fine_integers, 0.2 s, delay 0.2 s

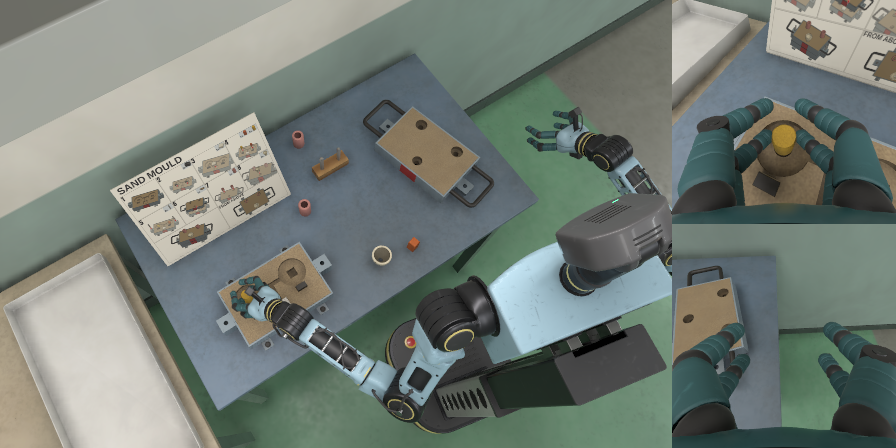R 476 -298 1083, 78 14 -61, 17 -98 0, 75, tips 19 -46 131, 19 46 131, -19 46 131, -19 -46 131. L 360 614 965, 66 48 -57, 59 -81 1, 20, tips 19 18 131, 19 -18 131, -19 -19 131, -19 19 131. Base. Camera -15 494 2324, 32 -12 -94, -35 -94 0
47602,-29815,108334,-27396,-2375,-13498,7520,1857,-4562,13114,1857,4578,13101,-1857,4560,13128,-1857,-4558,13128,36024,61446,96455,-24339,-7965,-12712,1961,1857,1792,13124,1857,-1789,13092,-1857,-1894,13116,-1857,1937,13142,0,0,0

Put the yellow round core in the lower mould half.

47610,-29824,108328,-27384,-2364,-13495,7532,1857,-4613,13104,1857,4627,13092,-1857,4524,13078,-1857,-4508,13096,36057,61443,95133,-24347,-7962,-12705,1937,1857,1842,13125,1857,-1757,13103,-1857,-299,12522,-1857,232,12443,-7,6,-2
